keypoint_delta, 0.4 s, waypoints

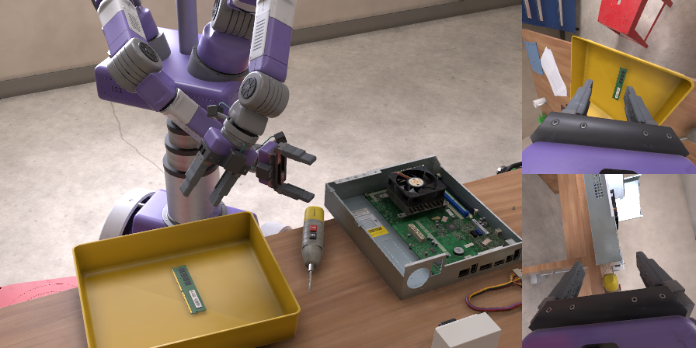R 105 954 1344, 82 0 -57, 0 -100 0, 94. L -114 816 1103, -53 82 -22, 76 58 31, 57. Camera 990, 0 57 82, 100 0 0

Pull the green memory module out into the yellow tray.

R475495508501501501501501502 L500496506528521512473479490
